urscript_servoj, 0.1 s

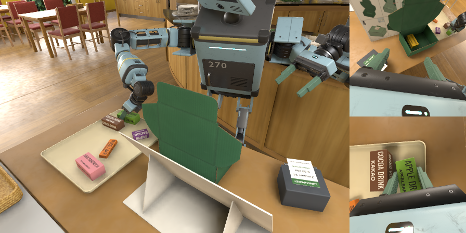R joints 129 54 -126 110 -112 95 154, 455 -424 817, -4 -61 -79, -100 8 -1, 47. L joints 82 63 -20 120 -84 78 -4, 497 263 1090, 48 -60 -64, -78 -62 0, 91. Torso joints 375. Base. Camera 1250 176 1419, -77 -33 -54, -37 93 -3
servoj([2.2579, 0.9359, -2.1906, 1.9258, -1.9559, 1.6657, 2.6880]) # right
rq_move(146) # right
servoj([1.4244, 1.1025, -0.3468, 2.0893, -1.4639, 1.3627, -0.0616]) # left
rq_move(44) # left
set_torso([0.375])
set_base([0.000, 0.000, 0.0000])

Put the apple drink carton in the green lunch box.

servoj([2.2801, 0.9444, -2.1786, 1.9395, -1.9413, 1.6895, 2.6779]) # right
rq_move(151) # right
servoj([1.4228, 1.1041, -0.3453, 2.0903, -1.4627, 1.3618, -0.0620]) # left
